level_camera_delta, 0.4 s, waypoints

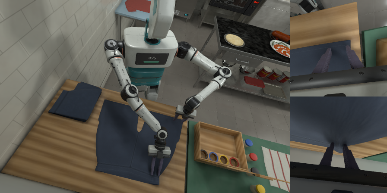R 202 946 73, -5 67 -74, 100 0 -6, 30. L 393 935 423, 0 100 0, 97 0 -26, 50. Base. Camera 1805, 12 83 55, 99 -15 0

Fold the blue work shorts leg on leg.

R492505501502501501490 L500500499500500500500 B500500500
